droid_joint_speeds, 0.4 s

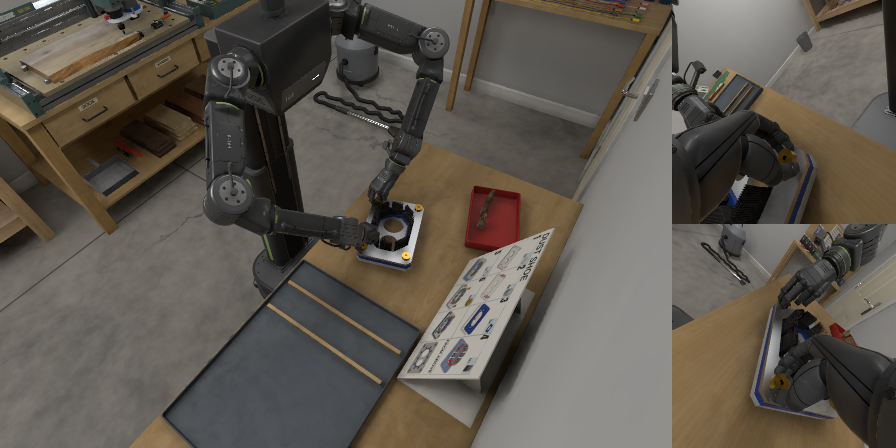R joints 60 51 -97 91 107 -38 -67, 436 -166 903, 0 0 -100, 2 100 0, 16, tips 11 24 104, 20 52 105, 6 54 105, -8 33 49, -18 33 44. L joints 75 28 -122 97 104 -25 -53, 375 18 901, 0 1 -100, 25 97 1, 16, tips 14 -25 104, 20 -53 104, 5 -55 105, -8 -34 49, -18 -33 44. Torso joints 883. Base. Camera 831 -752 1873, -40 48 -78, 80 59 -5

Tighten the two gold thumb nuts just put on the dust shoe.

[-0.12, 0.17, -0.02, 0.42, -1.73, 0.49, 2.48, 0.99, 0.003, -0.002, 0.001, 0.000, 0.000, 0.000, 0.000, 0.003, 0.000, 0.000, 0.001, -0.002, -0.001, 0.004, -0.004, -0.17, -0.24, 0.33, -0.47, 0.37, -1.00, -1.33, 0.99, 0.000, 0.000, 0.000, 0.000, 0.000, 0.000, 0.000, 0.000, 0.000, 0.000, -0.002, -0.003, 0.000, 0.000, 0.000, 0.001, 0.000, 0.000, 0.000]
